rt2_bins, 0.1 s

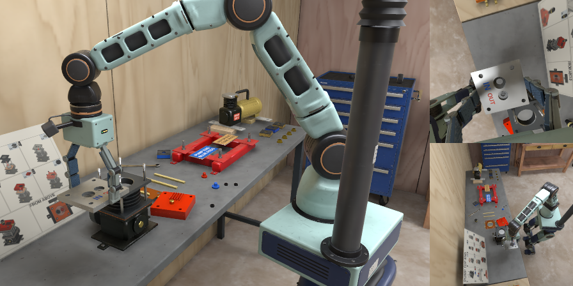R 419 370 207, 1 1 -100, 97 23 1, 112. Base. Camera -294 757 605, 62 -70 -34, -74 -67 2

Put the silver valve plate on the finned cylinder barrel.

0 133 111 132 127 129 126 70 128 128 128
